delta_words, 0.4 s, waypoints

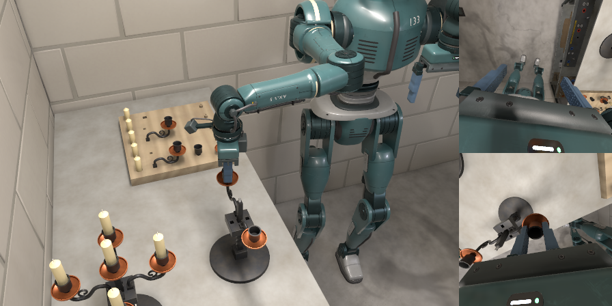R -17 694 777, -2 100 4, -5 -4 100, 28. L 477 523 850, 0 100 0, -99 0 -10, 110. Base. Camera 1780, -1 63 78, 100 2 0

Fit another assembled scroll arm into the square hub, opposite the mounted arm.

R tipaway 0 open 11 L right 0 B500500500
